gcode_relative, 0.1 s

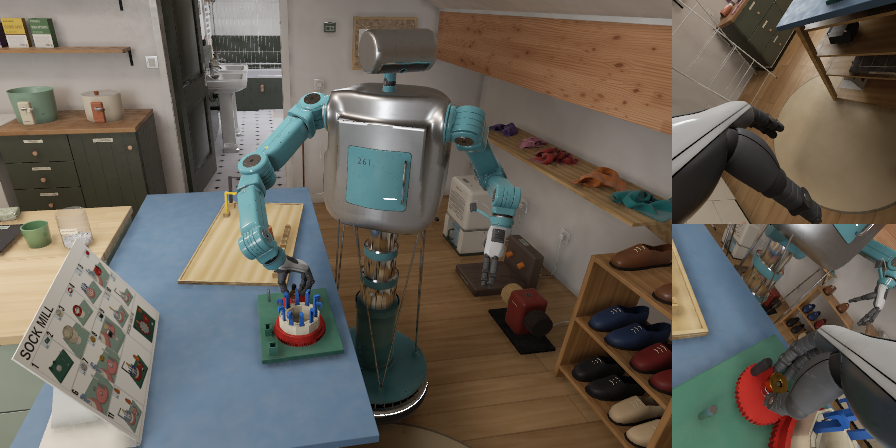R 457 -134 59, 0 1 -100, -75 67 0, 26, tips 14 25 124, 24 66 125, 6 66 124. L 192 365 90, -14 -3 -99, -99 -5 14, 96, tips 15 12 123, 21 -106 124, 4 -106 125. Base. Camera 1375 311 794, -84 -30 -45, -34 94 1

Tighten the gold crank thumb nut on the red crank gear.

T1 G91 G1 X0.0 Y0.0 Z0.0 A0.0 B0.1 C3.1 S15.8
T1 M100 (thumb) 0.6 7.1 -1.4
T1 M100 (index) -0.3 -3.3 0.0
T1 M100 (middle) 0.0 -3.2 -0.9
